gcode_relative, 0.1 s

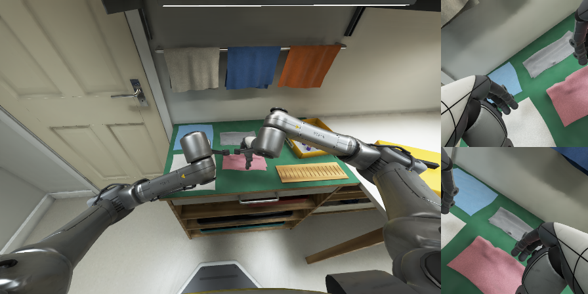R 546 -140 67, 3 6 -100, 100 -4 3, 74, tips 11 6 134, 24 96 136, 7 96 135, -12 96 131. L 545 25 68, 3 -3 -100, -100 -3 -3, 72, tips 11 -7 134, 25 -95 135, 7 -95 135, -11 -96 131. Base. Head -4 45. Camera 136 -6 564, 70 -4 -71, -6 -100 0

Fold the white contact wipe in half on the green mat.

T1 G91 G1 X0.3 Y-1.3 Z-0.4 A0.0 B0.0 C0.0 S73.3
T2 G91 G1 X0.3 Y-1.2 Z-0.2 A0.0 B0.0 C0.0 S72.7
M100 (base) -2.0 8.3 0.0
